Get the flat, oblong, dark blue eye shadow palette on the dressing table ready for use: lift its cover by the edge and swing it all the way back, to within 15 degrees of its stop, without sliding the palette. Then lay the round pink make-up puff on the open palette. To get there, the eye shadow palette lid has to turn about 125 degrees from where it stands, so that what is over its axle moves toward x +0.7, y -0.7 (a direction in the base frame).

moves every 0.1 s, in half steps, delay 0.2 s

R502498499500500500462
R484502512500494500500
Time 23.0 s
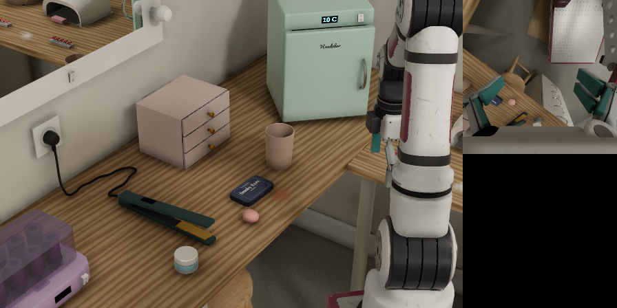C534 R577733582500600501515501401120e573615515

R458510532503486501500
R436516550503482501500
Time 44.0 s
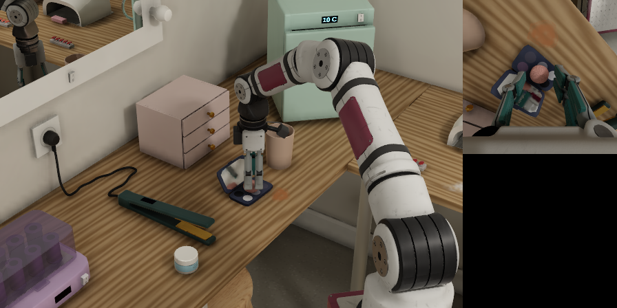C534 R510773637500600500502500400052e551669573

R524420477
R525436479
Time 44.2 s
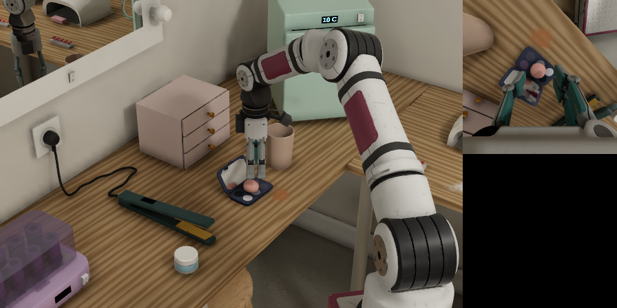C534 R512762635500600500501500400052e554660569

R521452483
R513474489
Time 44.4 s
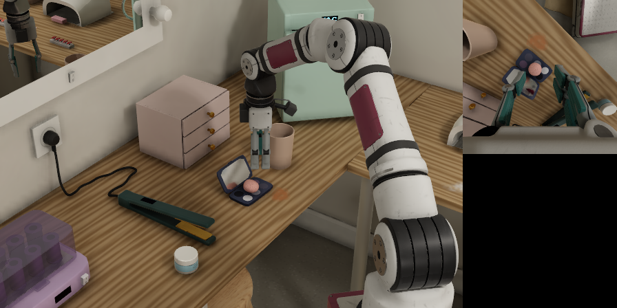C534 R514756634500600500502500400052e556657568

hold
hold
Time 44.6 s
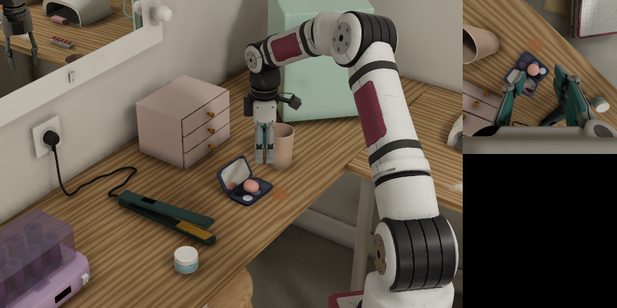C534 R516752632500600500501500400052e558653565

hold
hold
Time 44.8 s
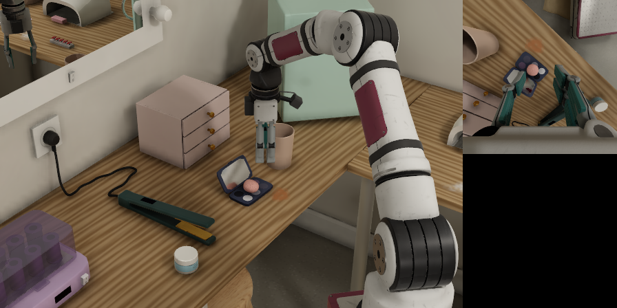C534 R516752632500600500501500400052e558652565

hold
hold
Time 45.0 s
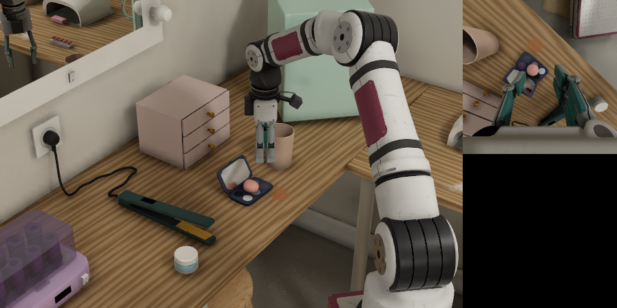C534 R516752632500600500502500400052e558652565

hold
hold
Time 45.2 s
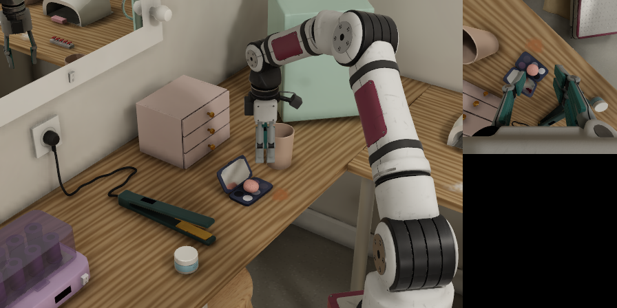C534 R516752632500600500502500400052e558652565

hold
hold
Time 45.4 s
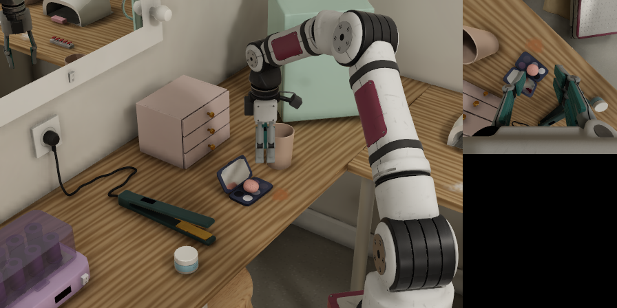C534 R516752632500600500502500400052e558652565

done
